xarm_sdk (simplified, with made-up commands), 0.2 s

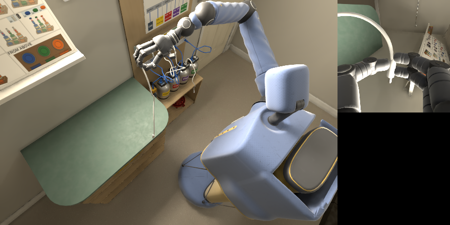R 617 220 1379, 17 89 -43, 7 42 90, 6, tips 0 -19 159, 15 8 161, -15 11 161. Base. Camera 136 509 1950, 33 -35 -88, -67 -74 5
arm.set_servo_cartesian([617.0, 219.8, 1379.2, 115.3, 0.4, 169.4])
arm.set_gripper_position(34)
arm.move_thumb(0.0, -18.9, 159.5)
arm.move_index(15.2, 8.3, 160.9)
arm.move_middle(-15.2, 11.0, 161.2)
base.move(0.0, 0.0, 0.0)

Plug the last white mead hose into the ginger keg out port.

arm.set_servo_cartesian([616.6, 219.7, 1379.4, 115.3, 0.3, 169.4])
arm.set_gripper_position(0)
arm.move_thumb(0.0, -1.5, 149.5)
arm.move_index(15.2, -4.7, 152.9)
arm.move_middle(-15.2, -4.5, 152.7)
base.move(0.7, -24.6, 0.0)
